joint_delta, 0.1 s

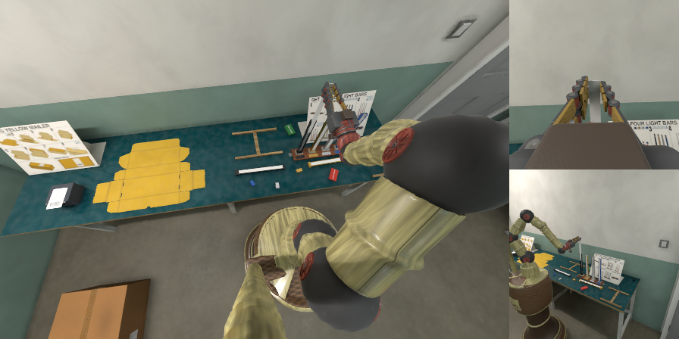R joints 39 -23 57 115 -40 -75 19, 556 -200 1262, 99 0 15, 0 -100 0, 23. Torso joints 256. Base. Head -9 64. Camera 34 181 1726, 43 -7 -90, -15 -99 0

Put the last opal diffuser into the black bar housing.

R501541545477508453460491 B500500500
